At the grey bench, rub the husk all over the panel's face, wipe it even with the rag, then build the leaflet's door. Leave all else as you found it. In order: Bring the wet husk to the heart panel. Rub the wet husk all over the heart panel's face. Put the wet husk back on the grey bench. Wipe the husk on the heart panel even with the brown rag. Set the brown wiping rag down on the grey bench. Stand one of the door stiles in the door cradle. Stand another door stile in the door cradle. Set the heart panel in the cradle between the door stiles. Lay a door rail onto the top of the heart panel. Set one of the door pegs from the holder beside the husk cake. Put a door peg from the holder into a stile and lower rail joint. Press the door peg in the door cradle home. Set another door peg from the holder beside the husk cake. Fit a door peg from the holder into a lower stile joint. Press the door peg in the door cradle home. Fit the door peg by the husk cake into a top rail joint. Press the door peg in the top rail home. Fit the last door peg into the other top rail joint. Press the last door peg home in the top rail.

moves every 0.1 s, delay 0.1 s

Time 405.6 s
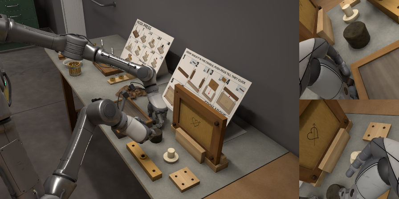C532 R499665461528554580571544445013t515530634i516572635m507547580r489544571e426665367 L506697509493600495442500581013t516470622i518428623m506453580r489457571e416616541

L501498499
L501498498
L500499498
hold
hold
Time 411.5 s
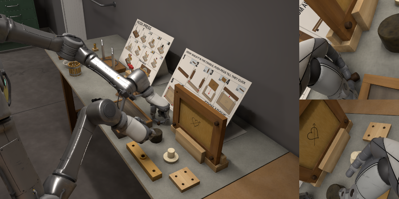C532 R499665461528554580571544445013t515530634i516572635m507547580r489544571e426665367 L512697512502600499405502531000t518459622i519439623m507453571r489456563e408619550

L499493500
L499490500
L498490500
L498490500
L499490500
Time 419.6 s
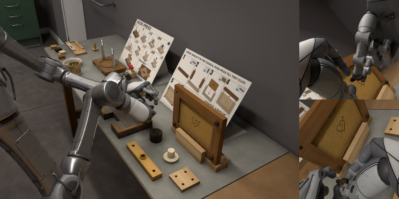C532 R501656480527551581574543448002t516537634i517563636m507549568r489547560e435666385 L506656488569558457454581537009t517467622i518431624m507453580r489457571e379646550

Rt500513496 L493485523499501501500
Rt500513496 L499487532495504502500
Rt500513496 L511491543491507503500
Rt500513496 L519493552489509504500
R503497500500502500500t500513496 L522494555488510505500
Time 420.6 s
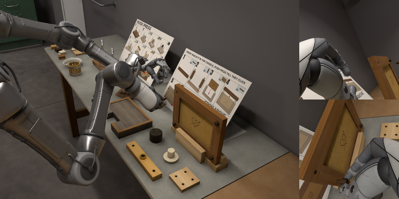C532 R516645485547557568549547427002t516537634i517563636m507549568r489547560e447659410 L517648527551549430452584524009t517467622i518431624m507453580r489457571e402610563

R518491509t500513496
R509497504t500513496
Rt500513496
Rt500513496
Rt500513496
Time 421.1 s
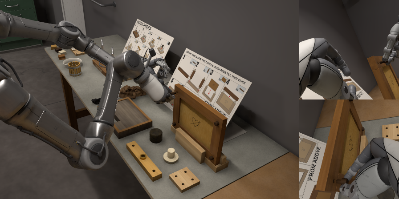C532 R521644487549558565545547424002t516537634i517563636m507549568r489547560e450656415 L516648526551549430452584525009t517467622i518431624m507453580r489457571e402610563

Rt500513496
Rt500513496
Rt500513496 L498499498
Rt500513496
Rt500513496 L498499498
Rt499513496
Rt499513496
Rt499513496
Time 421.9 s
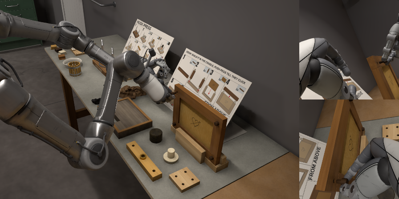C532 R521644487550558565545547424002t516537634i517563636m507549568r489547560e450656415 L516648526551549430452584525009t517467622i518431624m507453580r489457571e402610564

R500499499t499513496
R501499500t499513496
R502499501t499513496
R502499501t499513496
R501499500t499513496
R501498500t499513496
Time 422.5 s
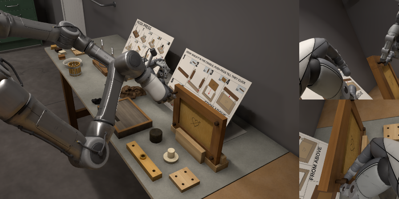C532 R522644488549558565545547424002t516537634i517563636m507549568r489547560e451655416 L516648526551549430452584525009t517467622i518431624m507453580r489457571e402610564

R501498500t499513496
Rt499513496
Rt499513496
Rt499513496
Rt499513496
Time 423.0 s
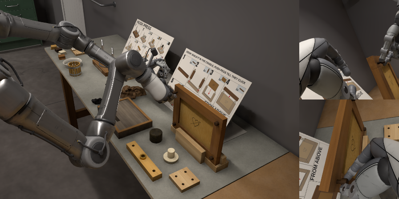C532 R523643488549558565545547424002t516537634i517563636m507549568r489547560e451655416 L516648526551549430452584525009t517467622i518431624m507453580r489457571e402610564

Rt499513496
Rt499513496
Rt499513496
Rt499513496
R500499500t499513496
R501500500t499513496
R501499501t499513496
R500499501500501500500t499513496
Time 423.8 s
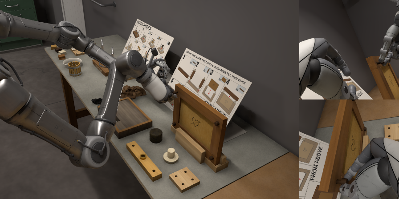C532 R523644489549558565545547424002t516537634i517563636m507549568r489547560e451655416 L516648526551549430452584525009t517467622i518431624m507453580r489457571e402610564

R500499500t499513496
R500499500t499513496
Rt499513496
Rt499513496
Rt499513496
Rt499513496
R500499499t499513496
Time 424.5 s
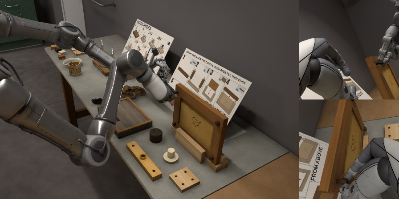C532 R524644489550558565544547424002t516537634i517563636m507549568r489547560e451655417 L516648526551549430452584525009t517467622i518431624m507453580r489457571e402610564

R501498500499500501500t499513496
R502498501t499513496
R502499501499500501500t499513496
R501499501499500502500t499513496
R501498500t498513496
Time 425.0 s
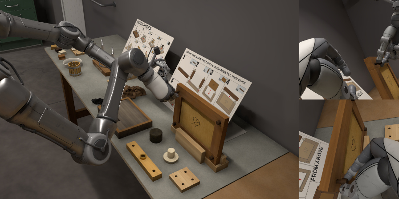C532 R525643490549560564543547423002t516537634i517563636m507549568r489547560e453653419 L516648526551549430452584525009t517467622i518431624m507453580r489457571e402610564

R501498500t498513496
Rt498513496
Rt498513496
Rt498513496
Rt498513496
R500499500t498513496
R501499500t498513496
R501499500t498513496
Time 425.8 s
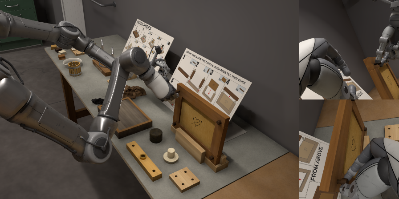C532 R525643490548560563543547423002t516537634i517563636m507549568r489547560e453653419 L516648526551549430452584525009t517467622i518431624m507453580r489457571e402610563

R501499501t498513496
R502499501t498513496
R502499501t498513496i503485495
Rt498513496
Rt498513496
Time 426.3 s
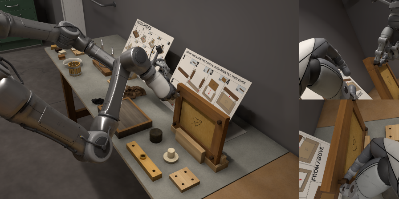C532 R526643490548560563543547423002t516537634i517563636m507549568r489547560e453652419 L516648526551549430452584525009t517467622i518431624m507453580r489457571e402610563

R501499500500500500500t498513496
Rt498513496
Rt498513496
R500499501500500500500t498513496
R501499501t498513496
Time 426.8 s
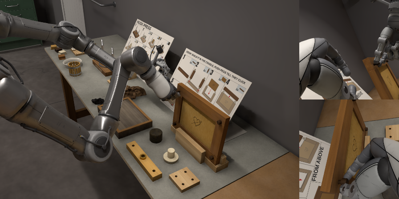C532 R526643490548560563543547423002t516537634i518563636m507549568r489547560e454652420 L516648526551549430452584525009t517467622i518431624m507453580r489457571e402610563

R501499501t498513496
R501499501t498513496e505497500
R501500502t498513496
Rt498513496
R500499501t498513496
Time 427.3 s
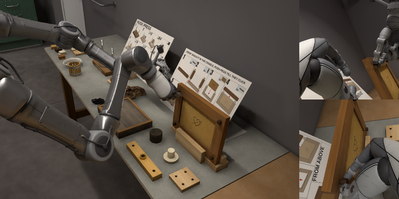C532 R527643491548561563543547423002t516537634i518563636m507549568r489547560e455652420 L516648525551549430452584525009t517467622i518431624m507453580r489457571e402610564

Rt499513496
Rt499513496
R499499500t499513496
Rt499513496
Rt499513496
R500499500t499513496
Rt499508498i501491497
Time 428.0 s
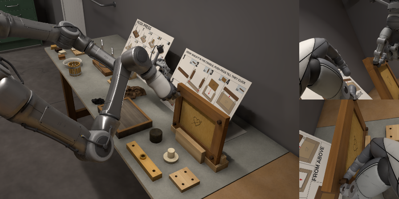C532 R527643491548561563543547423002t516537634i518563636m507549568r489547560e454652419 L516648526551549430452584525009t517467622i518431624m507453580r489457571e402610564

Rt500501500i500498500
Rt500499500i500501500
hold
Rt500499500i500500499
Ri500501500
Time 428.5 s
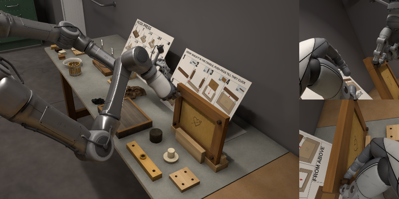C532 R527643491548561563543547423005t516535635i518565636m507549568r489547560e455652419 L516648526551549430452584525009t517467622i518431624m507453580r489457571e402610564

Rt500496500i500504500
Rt499495499i499507499m500501503r500498504
Rt500497500i499507499m500498507r500497507
Ri498505499m500496507r500497507
R497499498i499500500m500499506r500499506
R493498496m500501504r500500504
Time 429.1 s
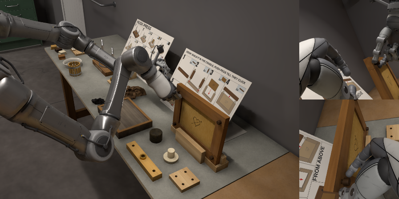C532 R527643491548561563543547423011t515531634i516572635m507546575r489543568e454652419 L516648526551549430452584525009t517467622i518431624m507453580r489457571e402610564

R490497494i500498501m500501504
R489497492
R488497493r500500501
R489496497m499500501
R490494502
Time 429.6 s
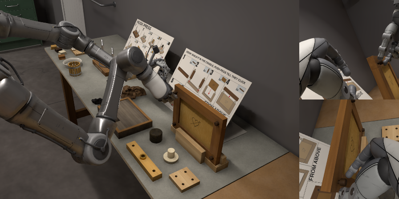C532 R522642488548560563543547423011t515531635i516570636m507547579r489544571e452654418 L516648526551549430452584525009t517467622i518431624m507453580r489457571e402610564

R491494506m500500501
R493494508
R496496505
hold
hold
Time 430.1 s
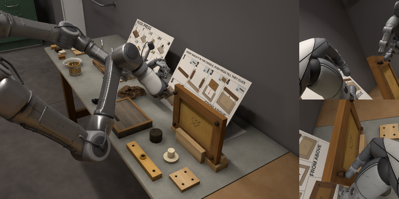C532 R519640491548561563543547423011t515531635i516570636m507547580r489544571e451654421 L516648526551549430452584525009t517467622i518431624m507453580r489457571e402610564

hold
hold
R501499500
R504500501e506496500
R506499503
R507498503
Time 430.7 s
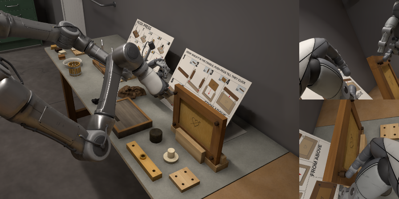C532 R520640491548561563543547423011t515531635i516570636m507547580r489544571e453653421 L516648526551549430452584525009t517467622i518431624m507453580r489457571e402610564

R506498504
R506499505
R506499505
R507500506
R508501507i500499499
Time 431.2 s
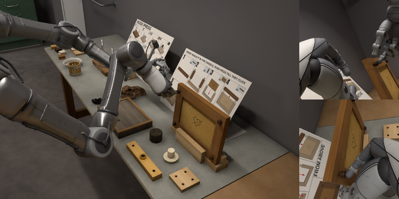C532 R523639493548561563542547422011t515531635i516571636m507547580r489544571e454651424 L516648525551549430452584525009t517467622i518431624m507453580r489457571e402610563

R509501507
R506501506
Ri500498500
hold
Ri501497500
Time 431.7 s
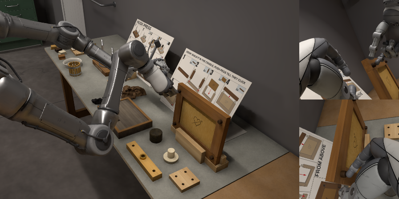C532 R524640494548562562541547422011t515531635i516571635m507547580r489544571e455650425 L516648525551549430452584525009t517467622i518431624m507453580r489457571e402610563

R505501504
R501501501i501497500
R496501498
R493500496i501497500e498504493
R490499494e498504493
R487497493e497504495
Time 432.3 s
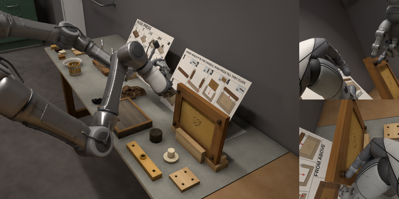C532 R523640494548561563542547422010t515531635i517569635m507547580r489544571e453652423 L517649526551549430452584524009t517467622i518431624m507453580r489457571e402610564

R485495492i499501500
R482494490
R481495490
R488496494i500501500
hold
